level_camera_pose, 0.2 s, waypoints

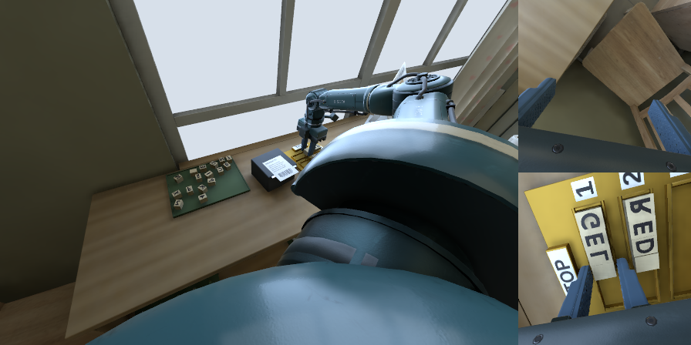R 193 486 613, 1 100 0, 51 -1 -86, 30. L -507 248 124, 0 100 0, -65 0 -76, 110. Base. Head -50 45. Camera 1297, 0 71 71, 100 0 0
R548621403501600500551499414030 L373562281500600500435500424110 B500500500 E500500

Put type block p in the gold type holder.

R548621403500600499552499415030 E501500
